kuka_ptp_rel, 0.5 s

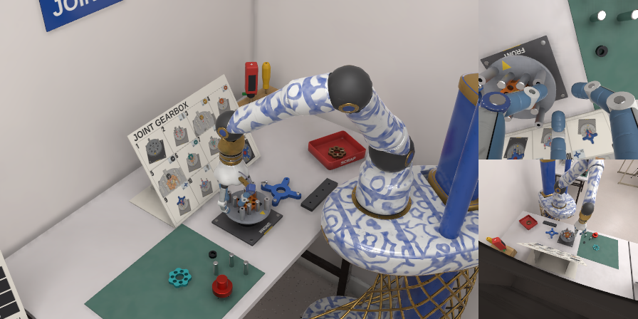R joints -38 35 -59 115 39 52 -34, 462 -66 125, 0 0 -100, 99 -15 0, 35, tips 0 -23 147, 23 13 147, -23 13 147. Torso joints 581. Base. Camera 662 1025 1148, -16 -77 -62, -98 20 0

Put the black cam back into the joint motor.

PTP_REL {A1 1.97, A2 12.36, A3 8.49, A4 -10.86, A5 7.37, A6 0.00, A7 3.97}
GRIP(23.0)
SET_thumb({thumb_x 0.0, thumb_y 2.0, thumb_z -0.6})
SET_index({index_x -3.4, index_y -2.1, index_z -0.5})
SET_middle({middle_x 2.9, middle_y -2.3, middle_z -0.5})
SET_torso({t1 -1.0})
